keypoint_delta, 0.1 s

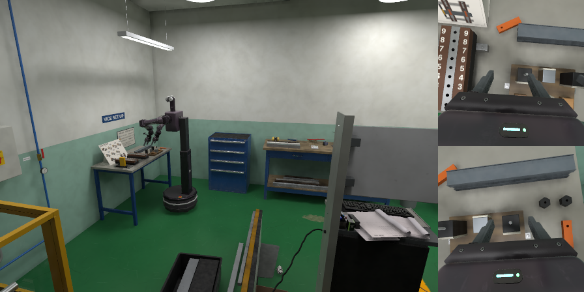R -1045 920 3729, -48 87 12, 25 0 97, 75. L -1095 879 3493, -47 88 11, 24 0 97, 75. Base. Camera 1052, 0 25 97, 100 0 0

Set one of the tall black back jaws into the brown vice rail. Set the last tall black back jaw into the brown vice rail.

R497516500499500499499500499 L501532531497499502497500502 B500500500
